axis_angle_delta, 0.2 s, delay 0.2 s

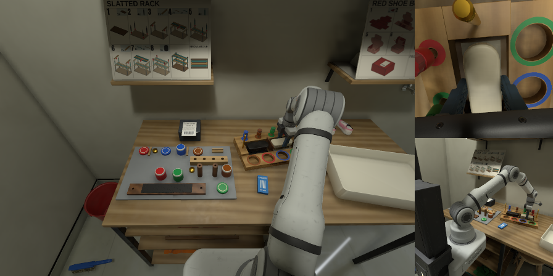R 684 -246 55, 0 -1 -100, -98 -20 0, 47. Base. Head 0 44. Camera 6 150 733, 72 0 -69, 0 -100 0

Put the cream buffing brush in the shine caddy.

position: 0.0 0.0 0.0; gripper: 6.2
